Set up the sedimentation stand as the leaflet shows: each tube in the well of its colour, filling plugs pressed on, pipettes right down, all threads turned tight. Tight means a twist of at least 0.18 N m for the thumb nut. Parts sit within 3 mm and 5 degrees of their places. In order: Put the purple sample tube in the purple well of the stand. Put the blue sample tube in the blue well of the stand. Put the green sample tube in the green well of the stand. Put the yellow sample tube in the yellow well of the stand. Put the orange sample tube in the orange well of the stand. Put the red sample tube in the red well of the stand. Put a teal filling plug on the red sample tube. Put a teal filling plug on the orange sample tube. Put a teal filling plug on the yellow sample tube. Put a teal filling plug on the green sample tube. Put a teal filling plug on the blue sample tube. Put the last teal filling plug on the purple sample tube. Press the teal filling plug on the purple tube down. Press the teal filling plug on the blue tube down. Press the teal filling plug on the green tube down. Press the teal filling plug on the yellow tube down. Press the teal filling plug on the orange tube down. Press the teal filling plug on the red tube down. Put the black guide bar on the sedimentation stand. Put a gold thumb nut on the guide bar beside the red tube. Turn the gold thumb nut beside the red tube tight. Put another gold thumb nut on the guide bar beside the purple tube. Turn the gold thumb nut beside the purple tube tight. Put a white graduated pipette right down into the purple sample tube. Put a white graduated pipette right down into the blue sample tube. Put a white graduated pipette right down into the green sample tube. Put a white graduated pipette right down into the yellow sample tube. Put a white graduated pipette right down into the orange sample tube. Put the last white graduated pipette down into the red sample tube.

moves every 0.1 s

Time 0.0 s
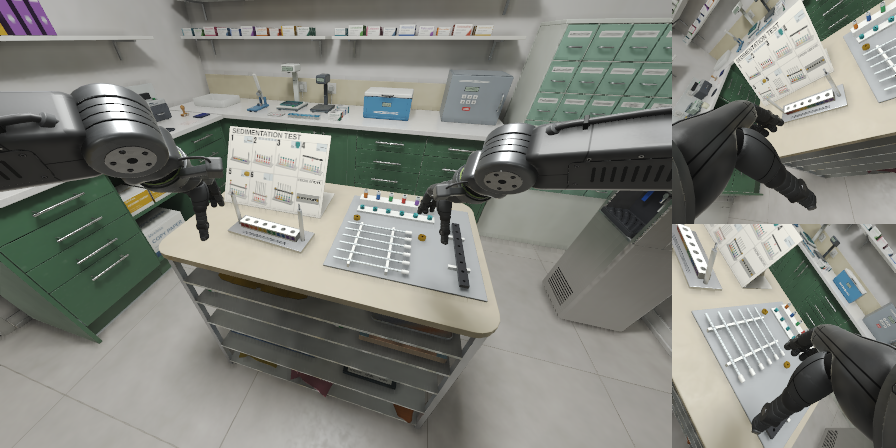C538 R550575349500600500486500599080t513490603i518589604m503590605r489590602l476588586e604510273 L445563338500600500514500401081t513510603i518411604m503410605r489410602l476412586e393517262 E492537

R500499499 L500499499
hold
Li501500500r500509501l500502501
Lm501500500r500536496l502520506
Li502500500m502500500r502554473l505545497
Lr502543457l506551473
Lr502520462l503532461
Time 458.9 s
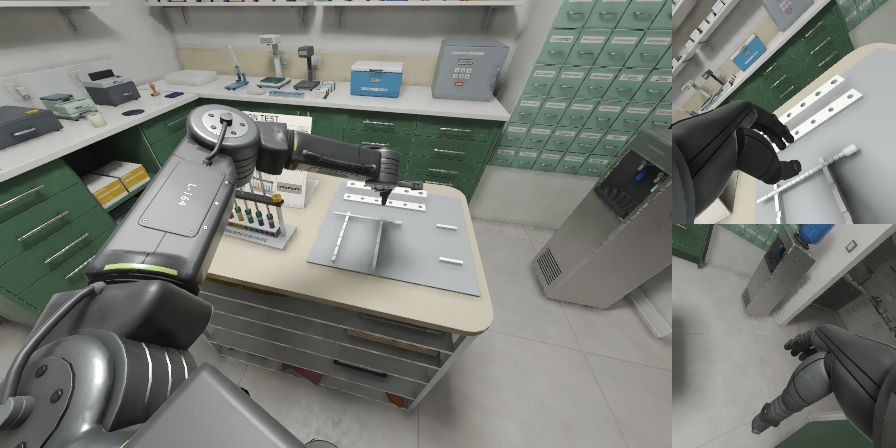C542 R620570262500600500587499550080t513490603i518589604m503590605r489590602l476588586e603510175 L537603391505598517483517403021t513478604i520444606m506444605r492466555l482468550e459539336 E531542

L553539507506505517500
L539538505505504513500
L525536503504503508500
L512530502
L504522501
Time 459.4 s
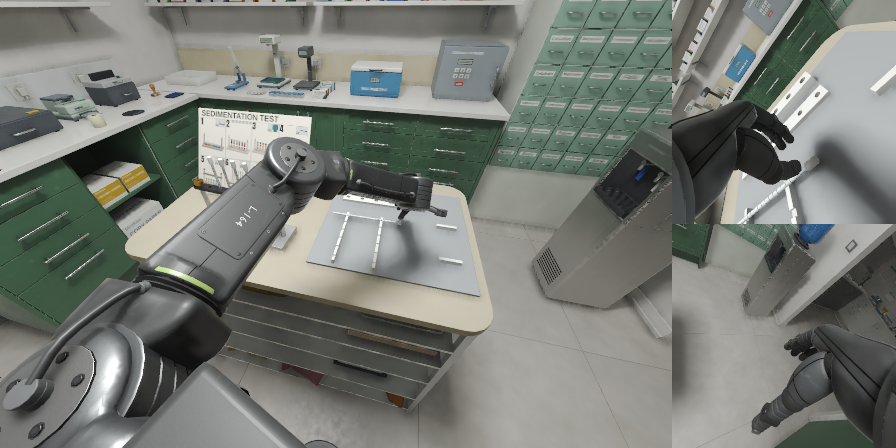C542 R620570262500600500587500550080t513490603i518589604m503590605r489590602l476588586e603510175 L550617393491597522476519405021t513478604i520444606m506444605r492466555l482468550e481550333 E531542

L500513501501500500500e509507497
Le504503498
hold
hold
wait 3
L497499500
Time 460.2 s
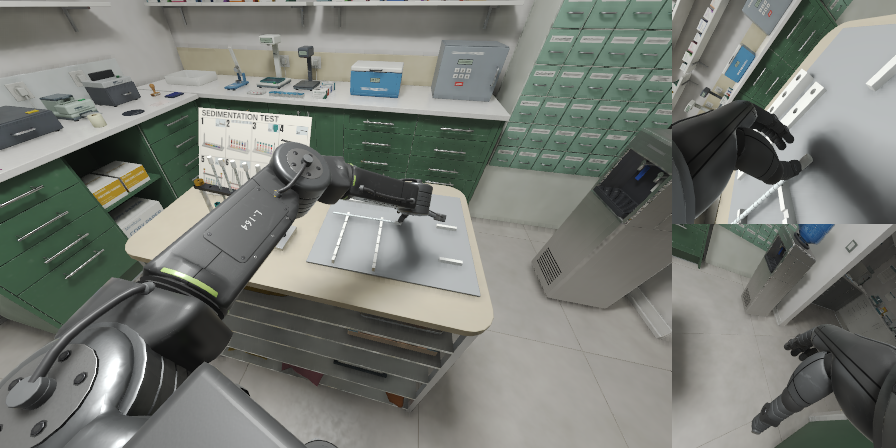C542 R620570262500600500587500550080t513490603i518589604m503590605r489590602l476588586e603511175 L550619393491597522476520405021t513478604i520444606m506444605r492466555l482468550e483552333 E531542

L497500501
hold
hold
L498499500
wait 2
L498503498
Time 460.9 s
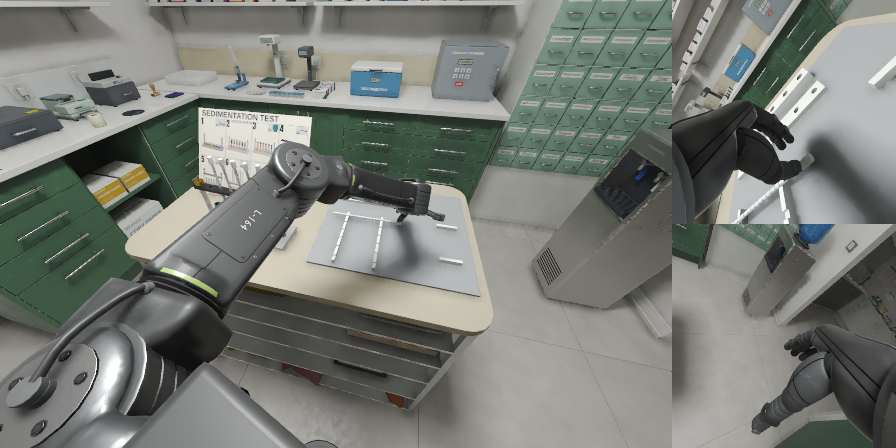C542 R620570262500600500587500550080t513490603i518589604m503590605r489590602l476588586e603511175 L550619394491597522476520405021t513478604i520444606m506444605r492466555l482468550e483552333 E531542

L498507497
L498513497
L499516497
L499515498
L499511498
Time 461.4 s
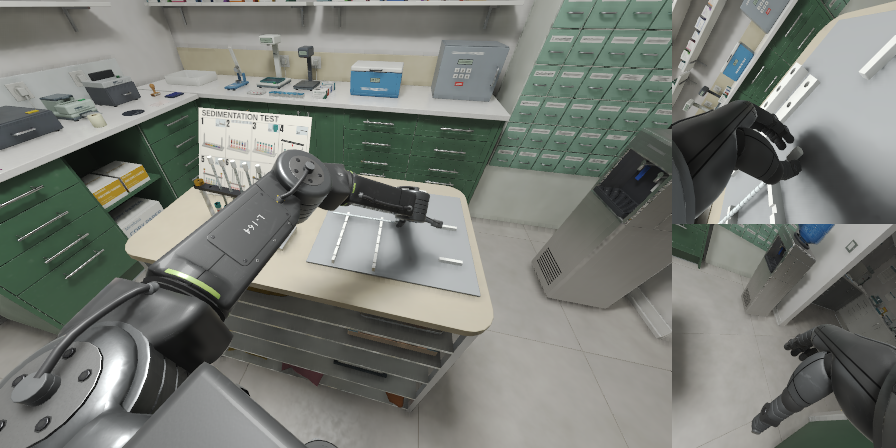C542 R620570262500600500587500550080t513490603i518589604m503590605r489590602l476588586e603511175 L550625393491597522476520405021t513478604i520444606m506444605r492466555l482468550e484555333 E531542

hold
hold
hold
hold
Lt500498500i500504500m500503500
Lt500495500i500506500m500505500
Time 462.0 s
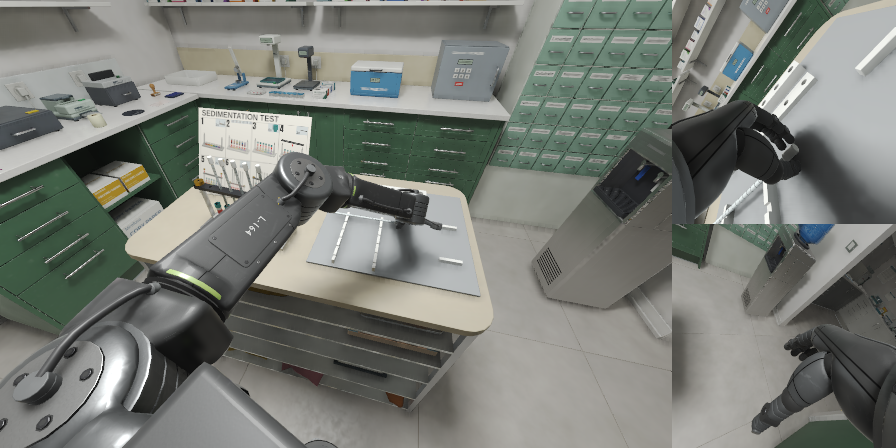C542 R620570262500600500587500550080t513490603i518589604m503590605r489590602l476588586e603511175 L550626393491597522476520405018t513477604i520446606m506446605r492466555l482468550e484556332 E531542

Li500506500m500505500
Lt500496500i500506500m500506500
Lt500496500
Lt500496500
Lt500497499i499504499m499502499
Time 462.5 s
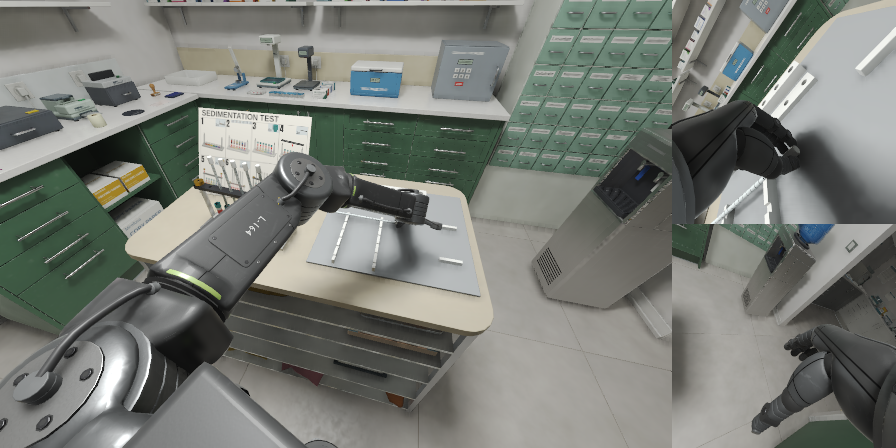C542 R620570262500600500587500550080t513490603i518589604m503590605r489590602l476588586e603511175 L550626393491597522476520405009t513473605i520451606m506451606r492466555l482468550e484556332 E531542

Lt501492497i499506497m499504497r500500498l501499498
Lt501491496m499505497
Lt501490497i499507498m500506498r500500498
Lr500500498l500500498
Lm500505498r500500498
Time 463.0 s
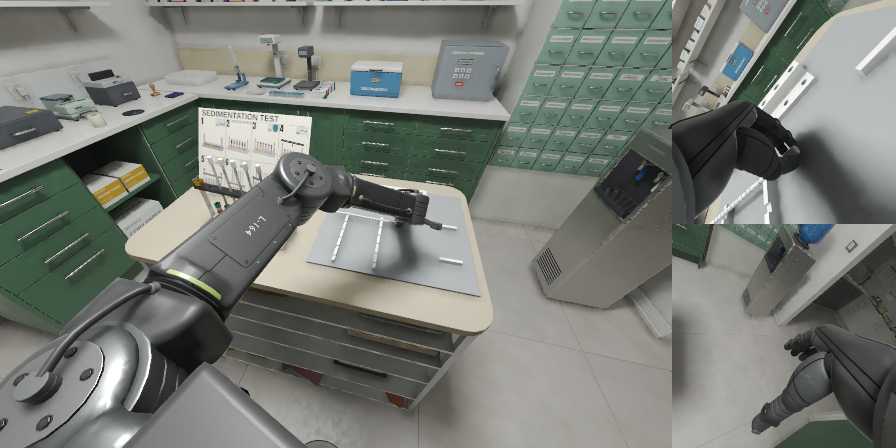C542 R620570261500600500587500550080t513490603i518589604m503590605r489590602l476588586e603511175 L550626393491597522476520405007t513472604i520453606m505452606r492466552l482467547e484556332 E531542

Lr500500498l500500498
hold
Lt501490497r500500498l500500498
Ll501501500
Ll501501500
hold
hold
hold
Ll501501501
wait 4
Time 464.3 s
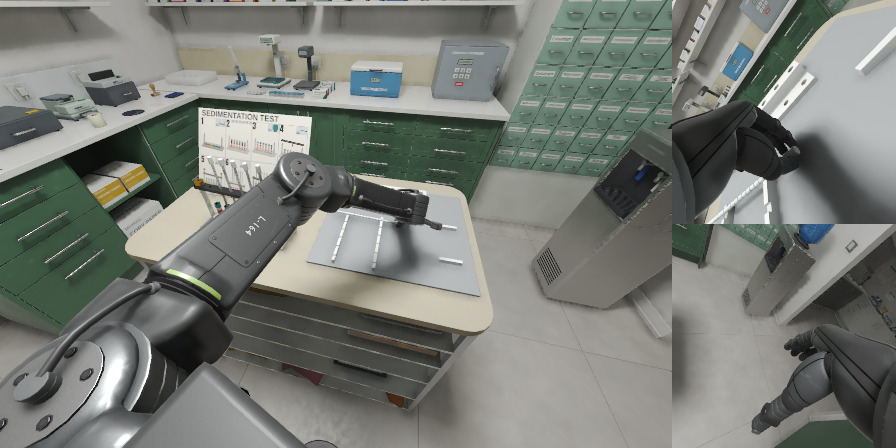C542 R620570262500600500587500550080t513490603i518589604m503590605r489590602l476588586e603511175 L550626393491597522476520405007t513472604i520453606m505452605r492466550l483468546e484556332 E531542

L499492499
L499483499
L497470499e494482502
L494459499500500499500e488474503
L487447500499499496500e476465504
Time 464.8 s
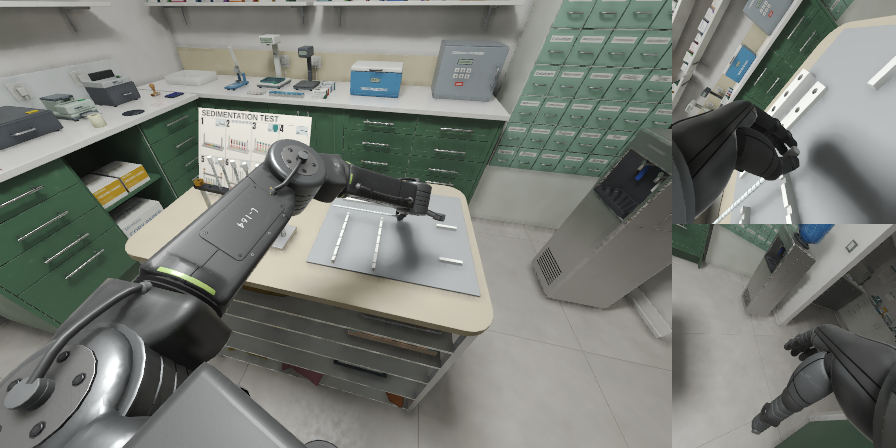C542 R620571262500600500587500550080t513490603i518589604m503590605r489590602l476588586e603511175 L549616393492597523476520405007t513472604i520453606m505452605r492466550l483468546e482551333 E531542

L478439499498498494500e466461505
L468435499496497491500
L461434498495496489500
L456435498495496487500
L454436498495496487500e440474496
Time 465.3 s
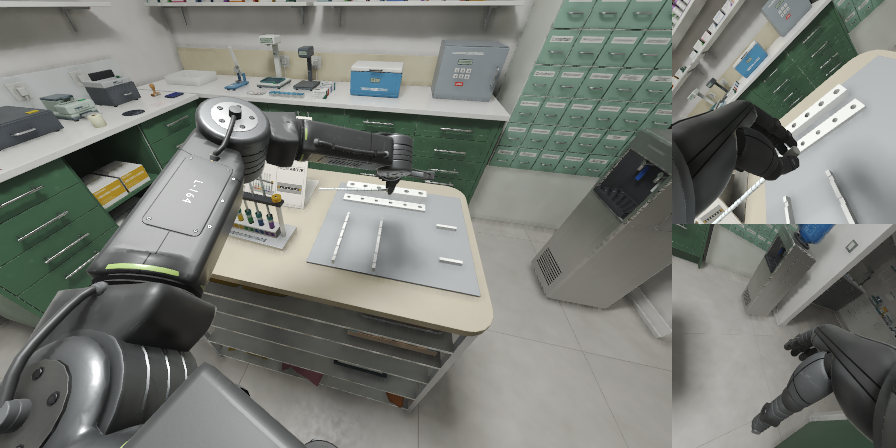C542 R620571262500600500587500550080t513490603i518589604m503590605r489590602l476588586e603511175 L537591392505598518483519403007t513472604i520453606m505452605r492466550l483468546e463536335 E531542

L454436497495496486500e441477492
L454436497495495486500e442480488
L454436497496495486500e446485487
L454436497496495486500e449489485
L454437497496495486500e453492484
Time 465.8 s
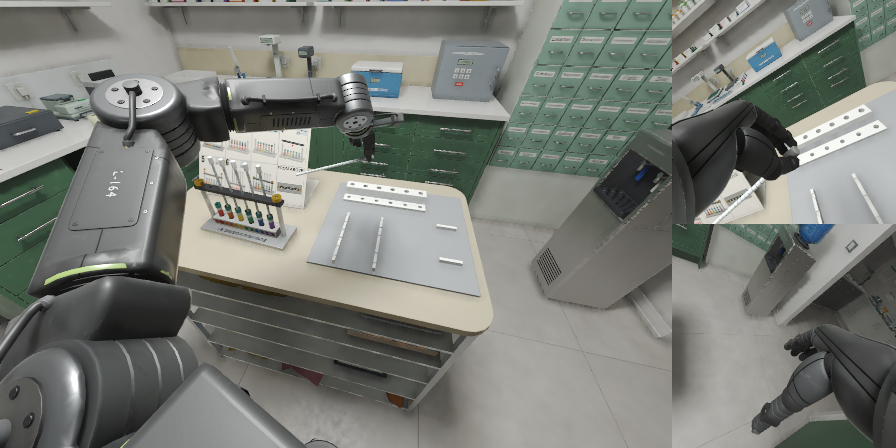C542 R620571262500600500587500550080t513490603i518589604m503590605r489590602l476588586e603511175 L520566391522596514492516402007t513472604i520453606m505452605r492466550l483468546e440529331 E531542

L454437497497495486500e457495483
L454437497497495486500e461496483
L454436497498495486500e465497483
L454436497498495485500e468498483
L454437497498495485500
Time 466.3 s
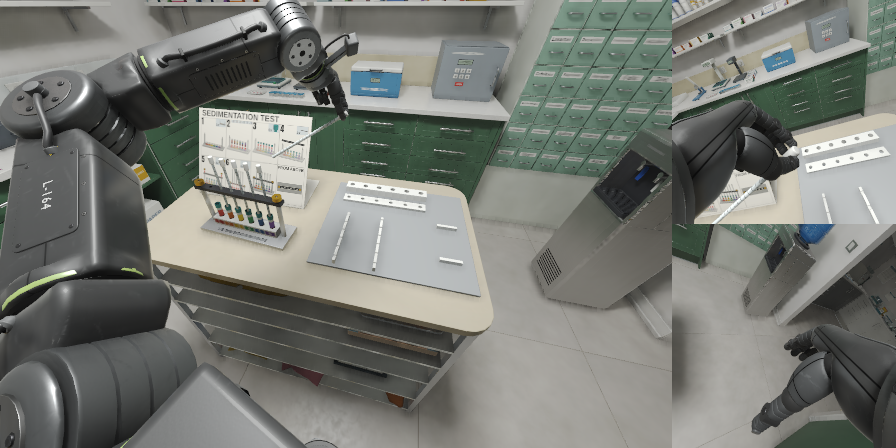C542 R620570262500600500587500550080t513490603i518589604m503590605r489590602l476588586e604511175 L502541391540591513502513401007t513472604i520453606m505452605r492466550l483468546e424527324 E531542

L454438497498495485500
L453438497499495485500
L452440497499494485500
L449442498500494484500
L445447500500493482500
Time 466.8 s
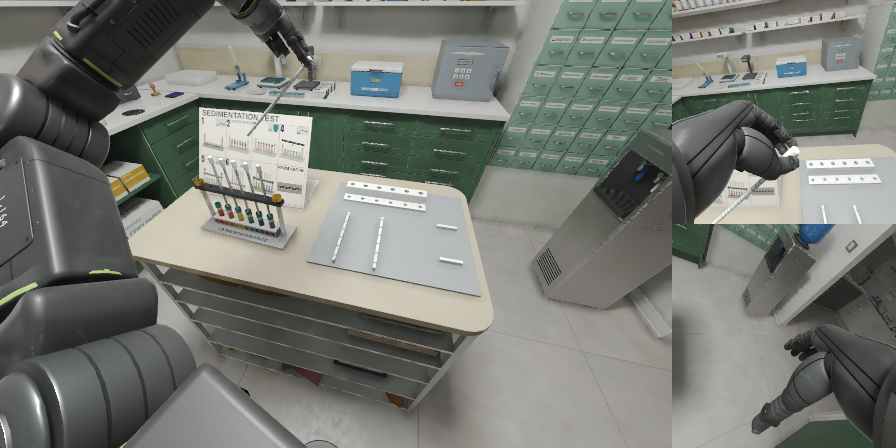C542 R620570262500600500587500550080t513490603i518589604m503590605r489590602l476588586e604511175 L484517390558580515512510401007t513472604i520453606m505452605r492466550l483468546e415527318 E531542

L440453501501493481500e480504486
L434466503501492479500
L429480505502491478500
L426496506502491478500
L424507507503491479500
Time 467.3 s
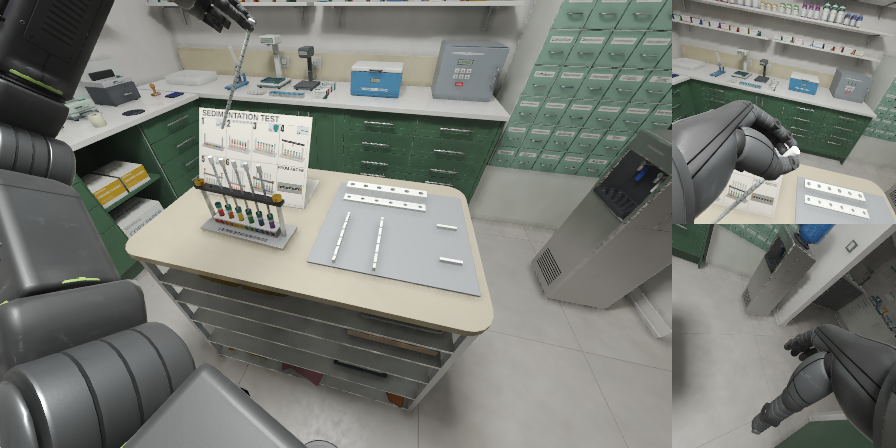C542 R621570262500600500587500550080t513490603i518589604m503590605r489590602l476588586e604511175 L458506393576560524525506403007t513472604i520453606m505452605r492466550l483468546e406533312 E531542

L425515507503491479500
L425519506504491480500
L426522506504491480500
L426522505505491480500
L428525505505491481500
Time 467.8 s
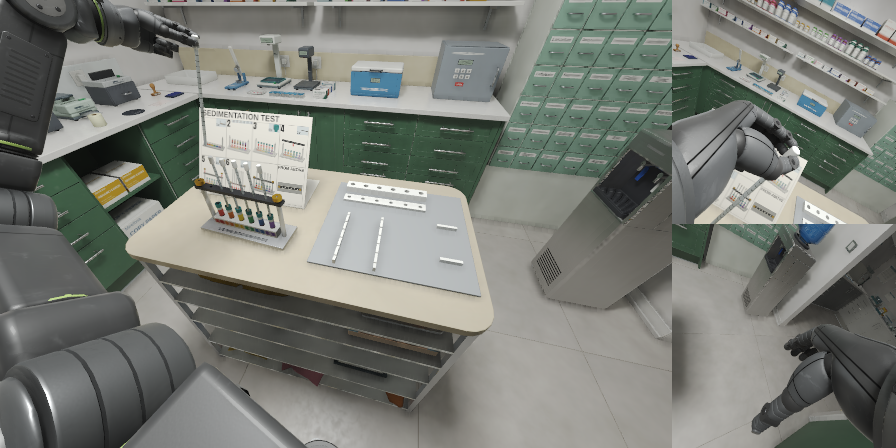C542 R621570262500600500587500550080t513490603i518589604m503590605r489590602l476588586e604511175 L428513396586535536538502408007t513472604i520453606m505452605r492466550l483468546e396549304 E531542

L432530505506491482500e487534479
L444540504505492486500e489536480
L460549503504494489500
L477552501
L489548499
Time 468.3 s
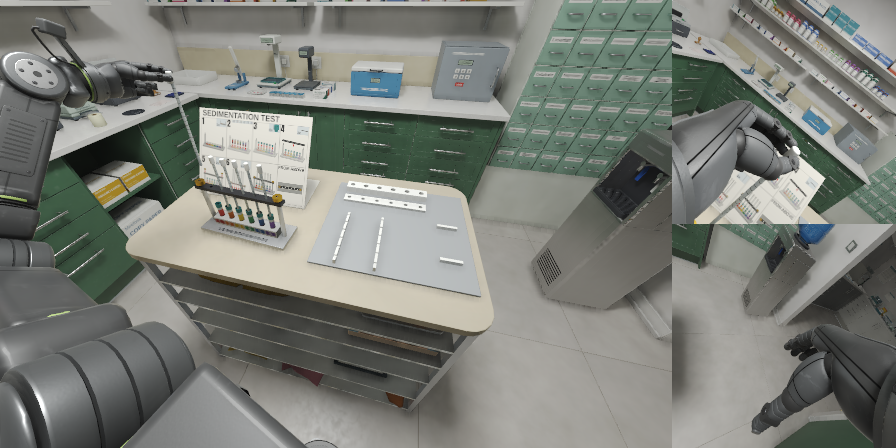C542 R621570262500600500587500550080t513490603i518589604m503590605r489590602l476588586e604510175 L410530398587518545546500411007t513472604i520453606m505452605r492466550l483468546e391563296 E531542

L496538498500499499500
L499528498
L501516498
hold
hold
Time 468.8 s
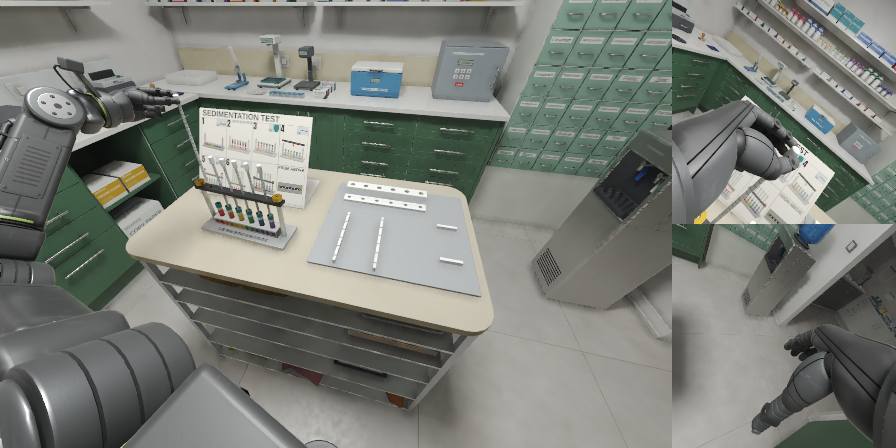C542 R621570262500600500587500550080t513490603i518589604m503590605r489590602l476588586e604510175 L410539398587518546547500412007t513472604i520453606m505452605r492466550l483468546e390568292 E531542

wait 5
L501498497
hold
hold
hold
L500501499500500498500
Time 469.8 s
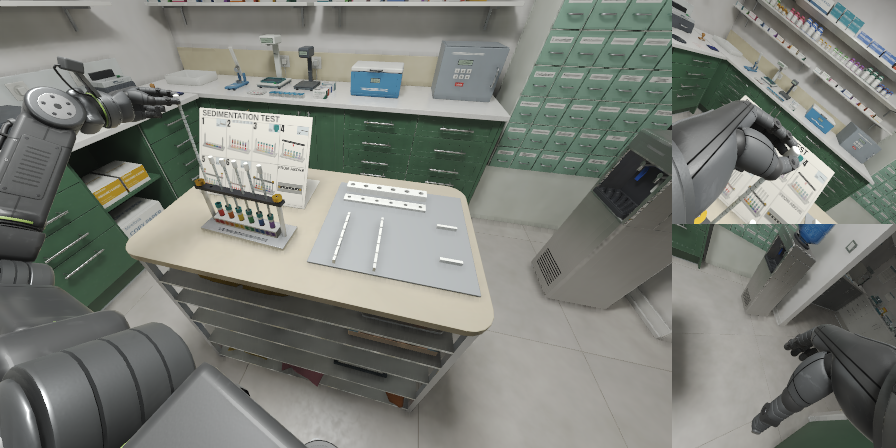C542 R621570262500600500587500550080t513490603i518589604m503590605r489590602l476588586e604510175 L410539398587518546547500411007t513472604i520453606m505452605r492466550l483468546e390569292 E531542

L499504499499500497500
L498507500499500496500
L498508500499500496500
L499507499499500497500
L499505499
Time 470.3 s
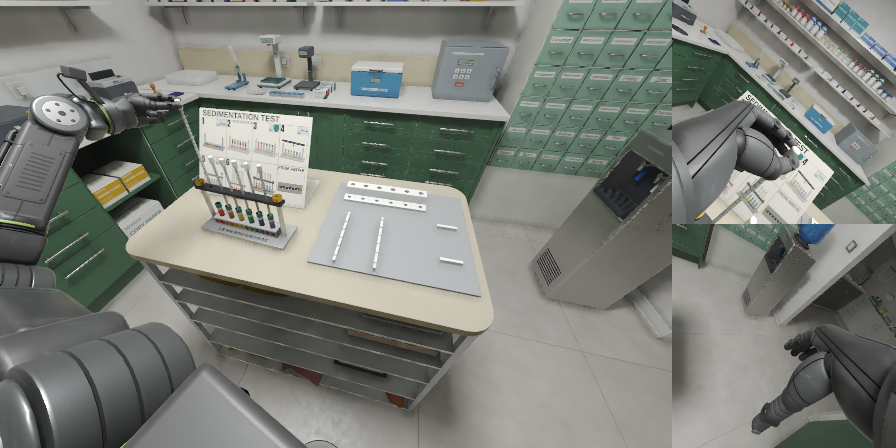C542 R621570262500600500587500550080t513490603i518589604m503590605r489590602l476588586e604510175 L409542399588515546546497412007t513472604i520453606m505452605r492466550l483468546e390570291 E531542

L500503498
hold
hold
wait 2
L499500498
L499501498
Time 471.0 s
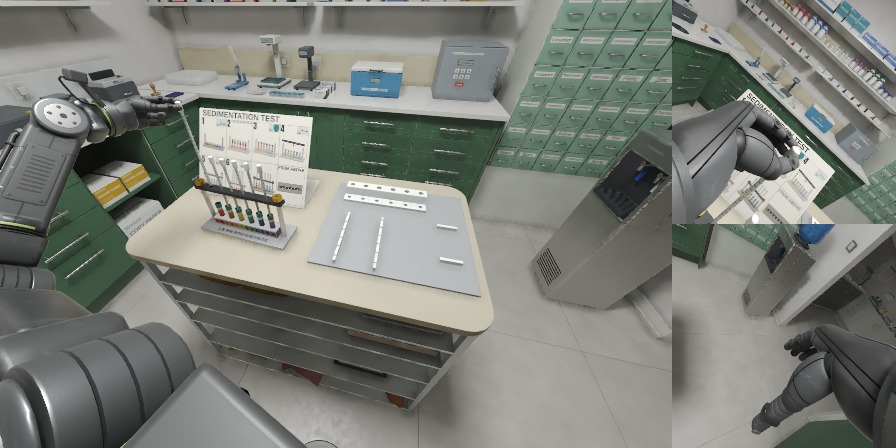C542 R621570262500600500587500550080t513490603i518589604m503590605r489590602l476588586e604510175 L409543399588514546546496412007t513472604i520453606m505452605r492466550l483468546e390570291 E531542

L499502499
L500504499
L500506499
L500508498e501507499
L500512498
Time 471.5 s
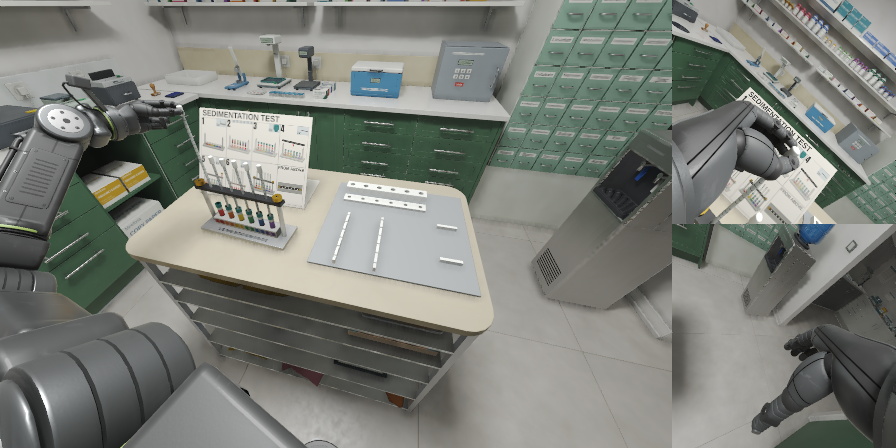C542 R621570262500600500587500550080t513490603i518589604m503590605r489590602l476588586e604510175 L409545399588514546547496412007t513472604i520453606m505452605r492466550l483468546e390571291 E531542

L500516498
L500521498
L500524498
L500524498
L500522499
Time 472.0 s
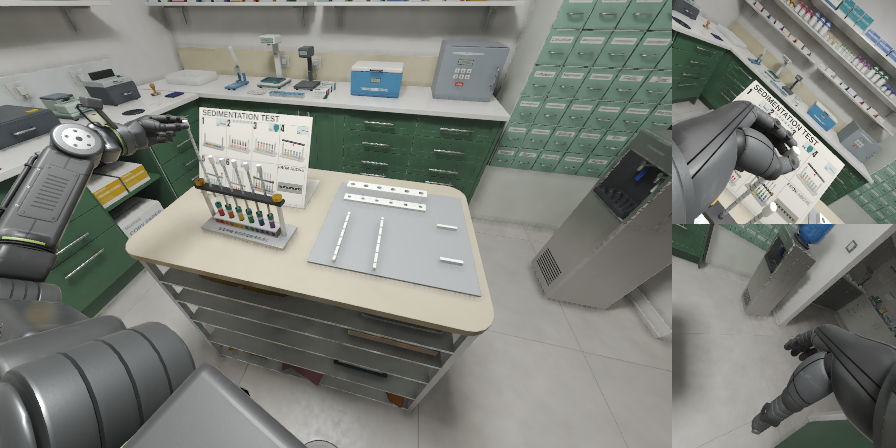C542 R621570262500600500587500550080t513490603i518589604m503590605r489590602l476588586e604510175 L409554399588514546547496412007t513472604i520453606m505452605r492466550l483468546e390575289 E531542

L500520499
L500519499
L500520498
L500524498
L500528498e505516497
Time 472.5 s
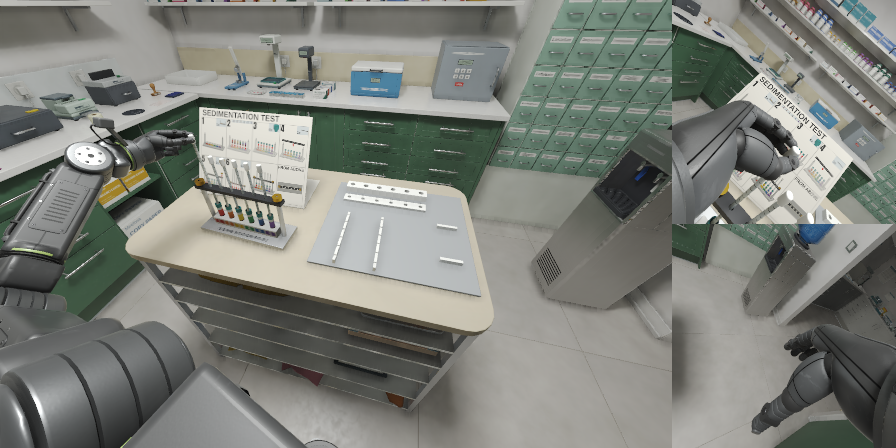C542 R621570262500600500587500550080t513490603i518589604m503590605r489590602l476588586e604510175 L409563399588514546546496412007t513472604i520453606m505452605r492466550l483468546e390578287 E531542

L500530499
L500529499
L501525499
L500518498
L500512498
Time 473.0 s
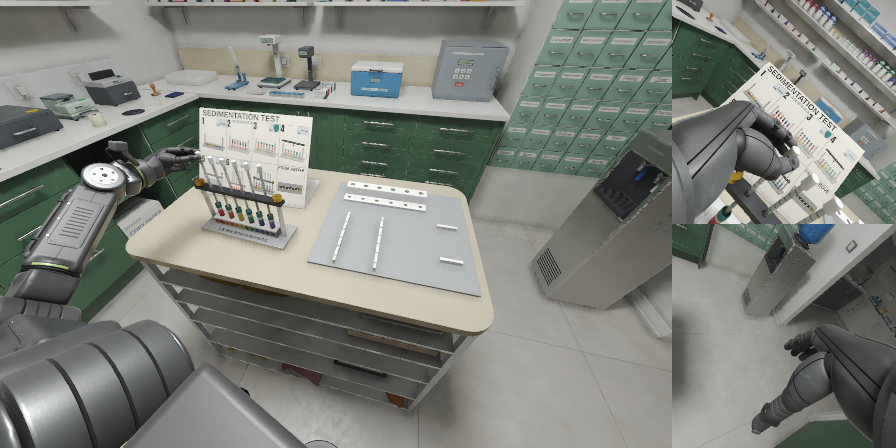C542 R621570262500600500587500550080t513490603i518589604m503590605r489590602l476588586e604510175 L409573399588514546547496412007t513472604i520453606m505452605r492466550l483468546e392584286 E531542

hold
hold
hold
L500500499
hold
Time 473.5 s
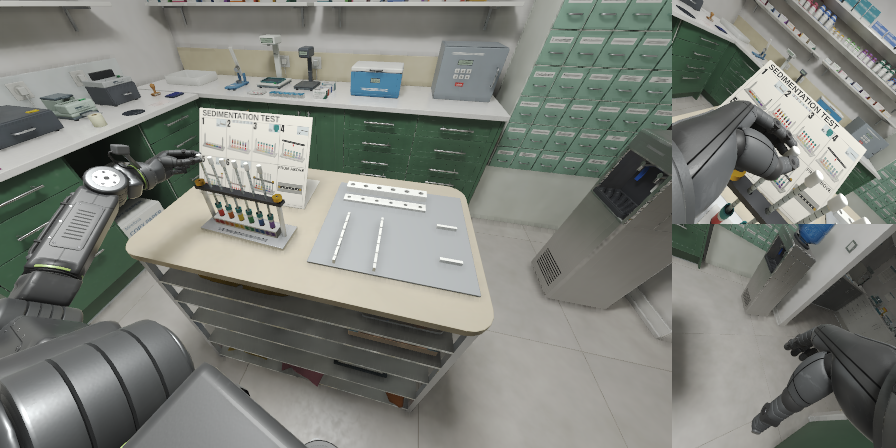C542 R621570262500600500587500550080t513490603i518589604m503590605r489590602l476588586e604510175 L409575399588514546546496412007t513472604i520453606m505452605r492466550l483468546e393585286 E531542

hold
Lt501492498i499505499m500503499
Lt500497499i500502499m500501499
Lt500501500i500499500m500499500
Lt500501500m500499500
Lt500502500i499498500m500498500
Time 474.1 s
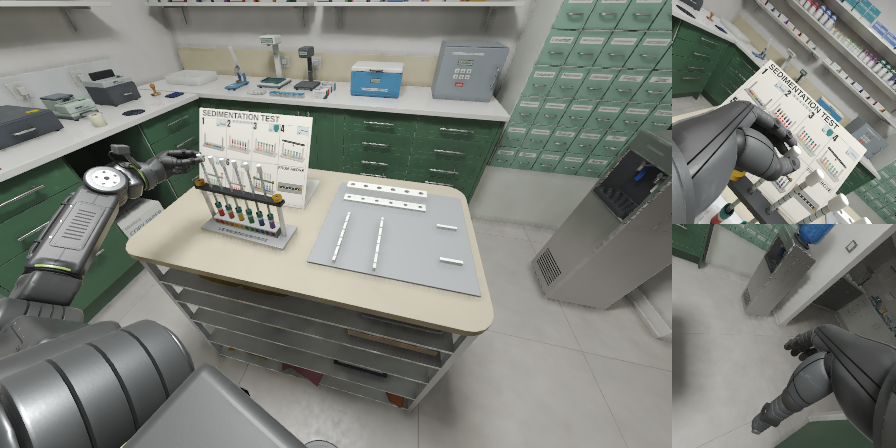C542 R621570262500600500587500550080t513490603i518589604m503590605r489590602l476588586e604510175 L409575399588514546546496412010t513474605i521452606m505451605r492466550l483468546e393585286 E531542

Lt500502500i500497500m500497500
Lt500505500i500493500m500493500r500500501l500500501
Lt500506500i500490499m500492500r500500503
Lt500504500
Li500496499r500500503l500500501
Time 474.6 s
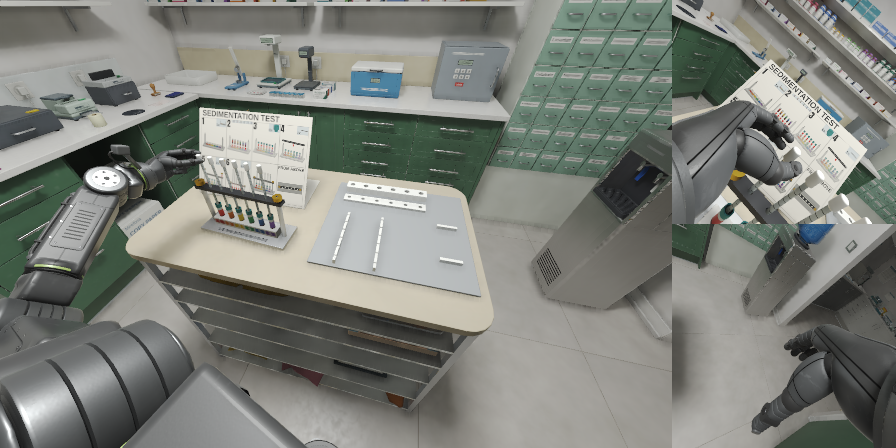C542 R621570262500600500587500550080t513490603i518589604m503590605r489590602l476588586e604510175 L409575399588514546546496412025t513480605i520442605m506443605r492466552l483468547e393585286 E531542

Li500499500
hold
L500498498r500500502l500499501
L496496496
L492492493
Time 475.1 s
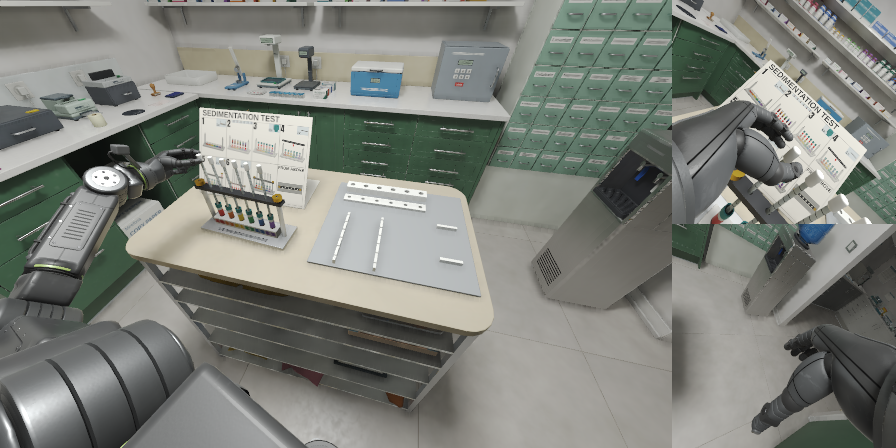C542 R621570262500600500587500550080t513490603i518589604m503590605r489590602l476588586e604510175 L409575399588514546546496412026t513480605i520441605m506442605r492466555l482468549e393585286 E531542

L486487489499500501500l500500501
L481481483498500503500l500500501
L479473474496501508500
L479467467494501512500
L481466465493501514500
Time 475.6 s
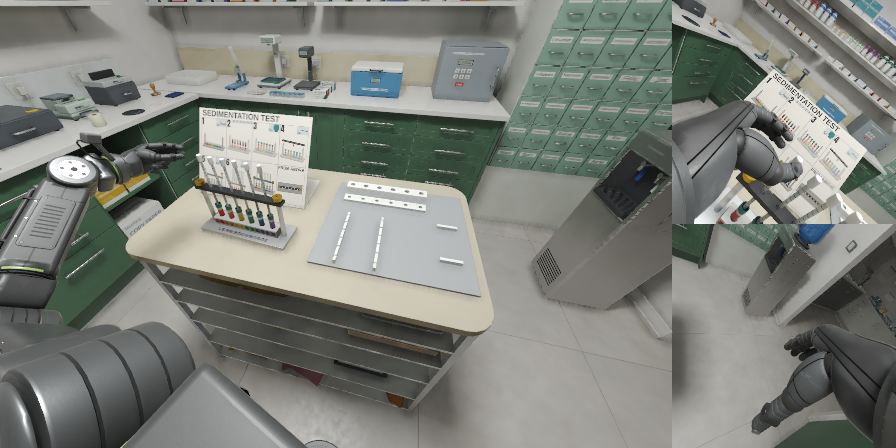C542 R621570262500600500587500550080t513490603i518589604m503590605r489590602l476588586e604510175 L401567391587522545546496412026t513480605i520441605m506442605r492466556l482468550e390581281 E531542

L484468467493501513500
L488474473495501511500
L491480479496501509500e496492495
L494488486
hold
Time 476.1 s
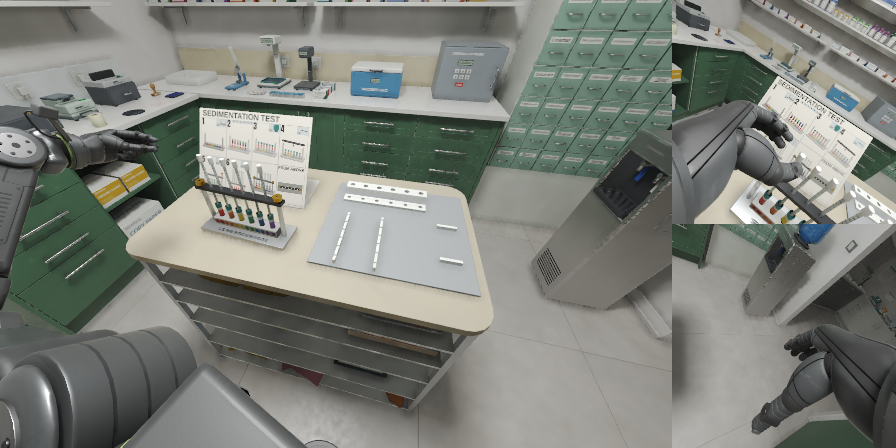C542 R621570262500600500587500550080t513490603i518589604m503590605r489590602l476588586e604510176 L396558381583537542546496411026t513480605i520441605m506442605r492466556l482468550e387576277 E531542

hold
hold
hold
hold
hold
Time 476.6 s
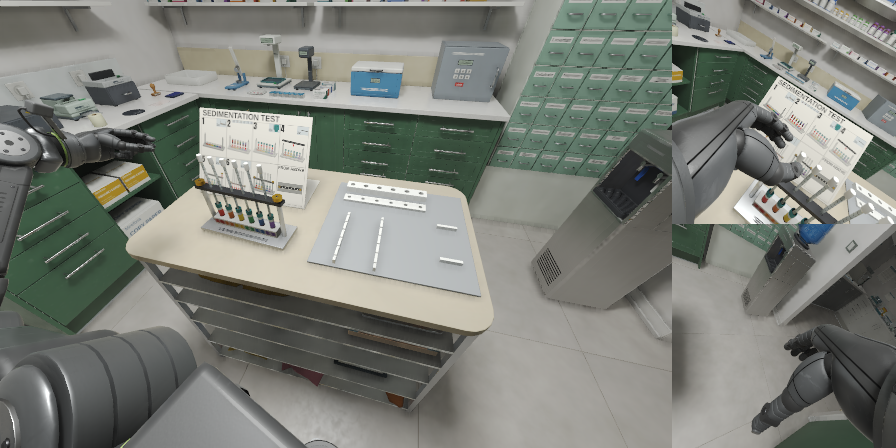C542 R621570262500600500587500550080t513490603i518589604m503590605r489590602l476588586e604510175 L396558381583538541546496411026t513480605i520441605m506442605r492466556l482468550e387576277 E531542

hold
hold
hold
hold
hold
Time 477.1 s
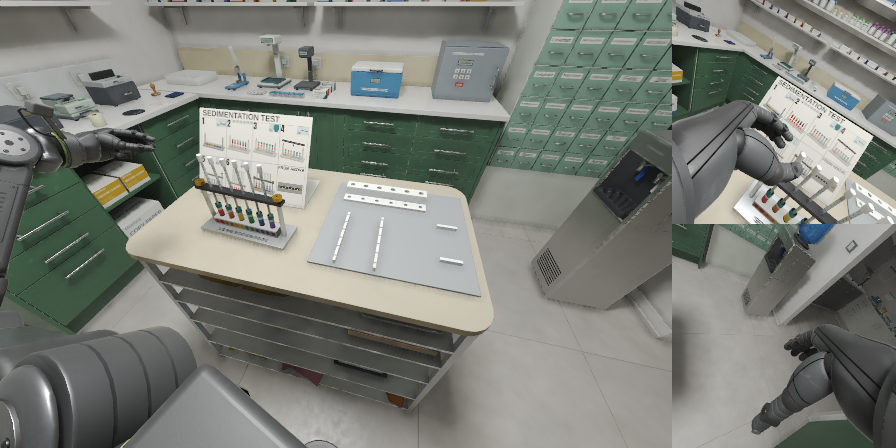C542 R621570262500600500587500550080t513490603i518589604m503590605r489590602l476588586e604510175 L396558381583538541546496411026t513480605i520441605m506442605r492466556l482468550e387576277 E531542

done
